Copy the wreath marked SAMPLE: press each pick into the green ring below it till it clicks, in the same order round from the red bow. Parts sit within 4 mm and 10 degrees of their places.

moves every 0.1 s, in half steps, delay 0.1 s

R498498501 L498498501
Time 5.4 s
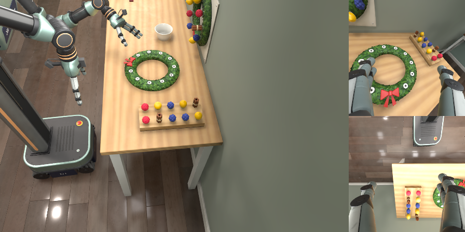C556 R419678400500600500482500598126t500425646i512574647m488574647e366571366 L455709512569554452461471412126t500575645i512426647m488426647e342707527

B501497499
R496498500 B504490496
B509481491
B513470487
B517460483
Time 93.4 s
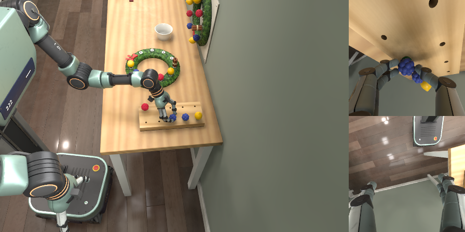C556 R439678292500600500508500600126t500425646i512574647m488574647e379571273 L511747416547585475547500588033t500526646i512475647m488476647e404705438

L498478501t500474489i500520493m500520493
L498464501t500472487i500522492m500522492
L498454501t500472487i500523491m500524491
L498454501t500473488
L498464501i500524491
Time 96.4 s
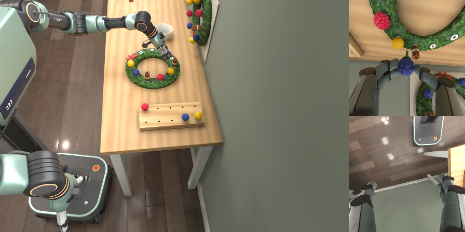C556 R440678292500600500508500600126t500425646i512574647m488574647e379571273 L502722507552585509482501598029t500522644i512476646m488477646e392679502

L492504555
L494502538500498500500
L496498518
hold
hold
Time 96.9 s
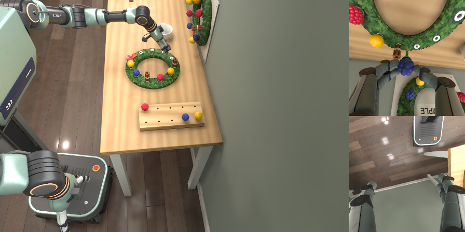C556 R440678292500600500508500600126t500425646i512574647m488574647e379571273 L501723518552585511478500598029t500522644i512476646m488477646e391676504

L496498498
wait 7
L498498497
hold
hold
L497496499
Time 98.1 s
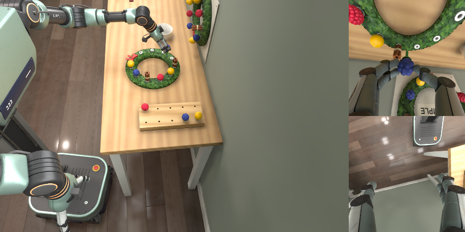C556 R440678292500600500508500600126t500425646i512574647m488574647e379571273 L501723518552585511478500598029t500522644i512476646m488477646e391676504

hold
L498498501
L506504510
L515510526498500501500
L525520541497500502500
L530528549497500502500
L529540543
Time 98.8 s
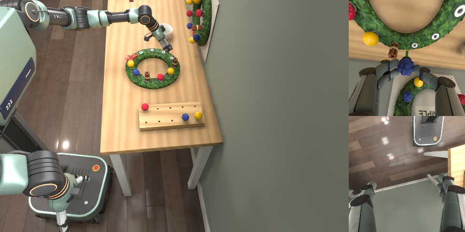C556 R439678292500600500508500600126t500425646i512574647m488574647e379571273 L505726524551585510479502598029t500522644i512476646m488477646e399678499

L521546532497500499500
L509542516
L501534506
L497528499t500474489m500524490
L496522500
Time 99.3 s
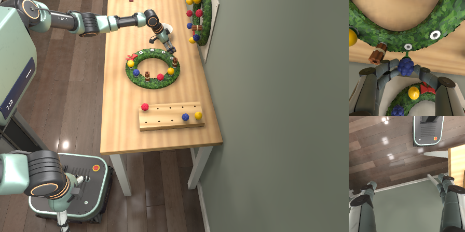C556 R440678292500600500508500600126t500425646i512574647m488574647e379571273 L509737530551586508479504598029t500522644i512476646m488477646e406679495

L497520499
L497520499
L499512498
hold
hold
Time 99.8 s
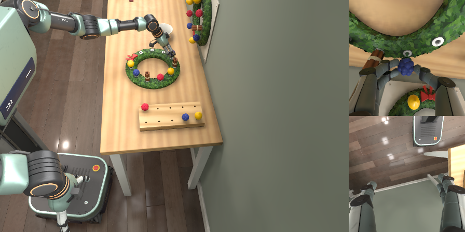C556 R440678292500600500508500600126t500425646i512574647m488574647e379571273 L509742530551586508479504598029t500523644i512477646m488477646e407680493

hold
L497512499
L497526499
L496528498
L497522499
L496518498
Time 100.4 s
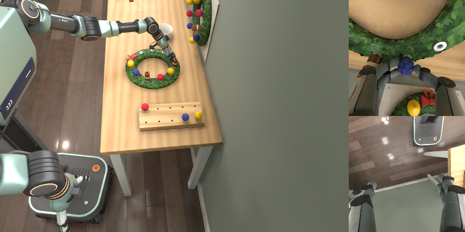C556 R439678292500600500508500600126t500425646i512574647m488574647e379571273 L509746530551585508479503598029t500523644i512477646m488477646e408681491

L497520499
L497520499
hold
hold
hold
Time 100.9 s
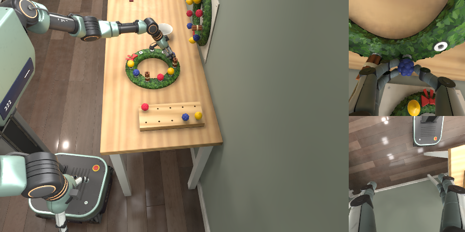C556 R439678291500600500508500600126t500425646i512574647m488574647e380571273 L509746530552585509479503598029t500523644i512477646m488477646e409681490

L496522500
L497522499
Lt500473488i500523492m500523492
hold
hold
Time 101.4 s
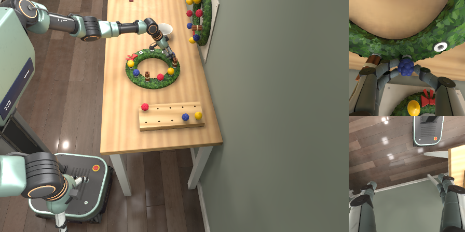C556 R439678291500600500508500600126t500425646i512574647m488574647e380571273 L509747530552585509479503598028t500522644i512477646m488477646e410681490

L497510499
L496500498
L497494499
L497490499
hold
hold
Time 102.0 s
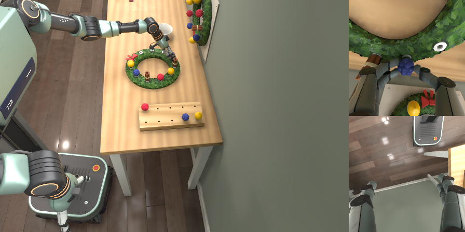C556 R440678292500600500508500600126t500425646i512574647m488574647e379571273 L509746530551586508479503598029t500522644i512476646m488477646e408681491

L498494497t500479492i500518494m500518494
L496498498t500493498i500506499m500506499
L497500499t500501500i500499500m500499500
Lt500502500i500498500m500498500
L497498499t500503500i500497500m500497500
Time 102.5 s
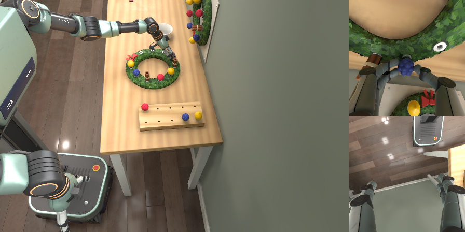C556 R439678292500600500508500600126t500425646i512574647m488574647e379571273 L509746530551585508479504598032t500524645i512474647m488475647e408681491

L497494499t500504500i500497500m500497500
L497482499t500508501i500493500m500492500
L497464499i500494500m500494500
L496442498
L499422494t500502500
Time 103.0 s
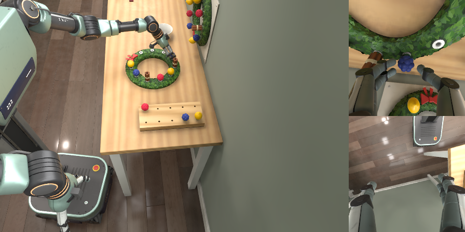C556 R440678292500600500508500600126t500425646i512574647m488574647e379571273 L509742530551586508479503598047t500532645i512468647m488468647e406680494

L501408481500502500500
L505408460500504500500t500501500
L511436430502508499500
L517468405501510497500
L520490390501510497500
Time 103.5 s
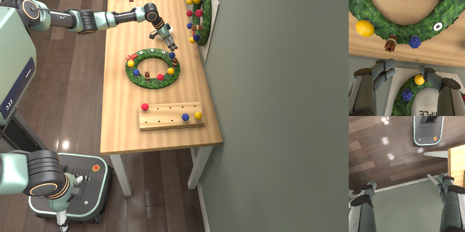C556 R439678292500600500508500600126t500425646i512574647m488574647e379571273 L510723522552585508481502598049t500534645i512467647m488467647e403678497

L521496387501510497500
L520498385501512497500
L519498388501512497500
L519500388501510497500
L521504387501510497500
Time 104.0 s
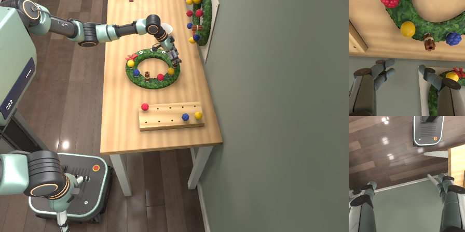C556 R440678292500600500508500600126t500425646i512574647m488574647e379571273 L517722490554584503492502600049t500534645i512467647m488467647e407690482

L521506387501512497500
L520506390501512497500
L519506388501512497500
L518508391501510497500
L519512388501510497500
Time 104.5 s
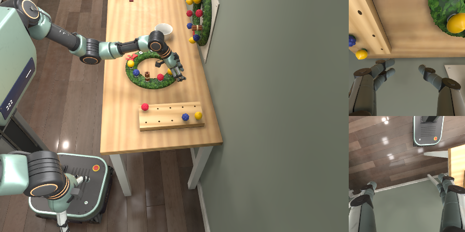C556 R440678292500600500508500600126t500425646i512574647m488574647e379571273 L522724464556583499501501600049t500534645i512467647m488467647e412696466

L520510390500510496500
L520512390500512496500
L518514393501510497500
L517512408501506497500
L513510421
